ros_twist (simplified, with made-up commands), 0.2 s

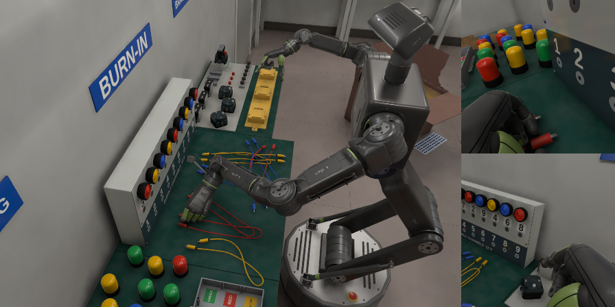R 446 -326 235, 13 55 -83, 92 25 31, 72, tips 15 -12 123, 16 105 124, 6 44 75, -10 40 66, -21 39 60. L 624 323 2, 43 14 -89, -2 -99 -16, 10, tips 18 -29 107, 18 -64 108, 6 -44 75, -10 -40 67, -22 -39 60. Base. Camera 281 1063 1030, 17 -72 -67, -97 -24 1

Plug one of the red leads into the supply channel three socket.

right_twist: {linear: {x: 0.000, y: 0.000, z: 0.000}, angular: {x: 0.00, y: 0.00, z: 0.00}}
right_gripper: {position: 0.072}
right_thumb: {thumb_x: 0.000, thumb_y: 0.000, thumb_z: 0.000}
right_index: {index_x: 0.000, index_y: 0.000, index_z: 0.000}
right_middle: {middle_x: 0.000, middle_y: 0.000, middle_z: 0.000}
right_ring: {ring_x: 0.000, ring_y: 0.000, ring_z: 0.000}
right_little: {little_x: 0.000, little_y: 0.000, little_z: 0.000}
left_twist: {linear: {x: 0.004, y: -0.001, z: -0.010}, angular: {x: 0.00, y: 0.00, z: 0.00}}
left_gripper: {position: 0.010}
left_thumb: {thumb_x: 0.000, thumb_y: 0.000, thumb_z: 0.000}
left_index: {index_x: 0.000, index_y: 0.000, index_z: 0.000}
left_middle: {middle_x: 0.000, middle_y: 0.000, middle_z: 0.000}
left_ring: {ring_x: 0.000, ring_y: 0.000, ring_z: 0.000}
left_little: {little_x: 0.000, little_y: 0.000, little_z: 0.000}
cmd_vel: {linear: {x: 0.000, y: 0.000}, angular: {z: 0.00}}
